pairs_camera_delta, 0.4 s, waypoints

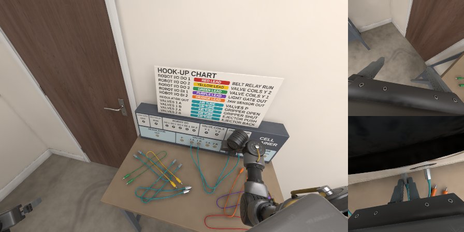R 327 213 839, 13 50 86, 97 11 -21, 14. L -563 339 504, -34 18 92, 87 -32 38, 110. Base. Head -22 40. Camera 1627, 0 -77 -64

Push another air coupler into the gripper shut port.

R: position x=+5 y=-4 z=+2 rotation rx=+1.7 ry=+0.8 rz=+0.1 grip=-14 | L: position x=+2 y=-3 z=+3 rotation rx=-0.2 ry=-0.1 rz=+0.1 | base forward=+0 left=+0 turn_left=+0.0
